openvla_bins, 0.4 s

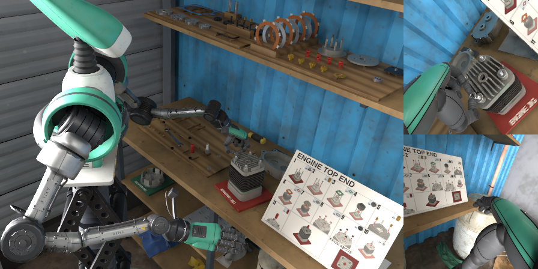R 58 318 1160, 43 53 73, 90 -16 -41, 96, tips 15 -21 118, 21 115 119, 4 116 120, -12 116 116, -28 111 97. L 136 75 1525, -4 84 54, -97 10 -23, 5, tips 17 -32 107, 18 -59 108, 7 -45 65, -10 -43 58, -22 -41 52. Base. Camera 1038, 5 -85 -52

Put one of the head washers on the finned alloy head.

128 128 128 128 128 128 254 128 128 128 128 128 128 128 128 128 128 128 128 128 128 128 129 133 129 129 128 128 0 128 128 128 128 128 128 128 128 128 128 128 128 128 128 128 128 128 128
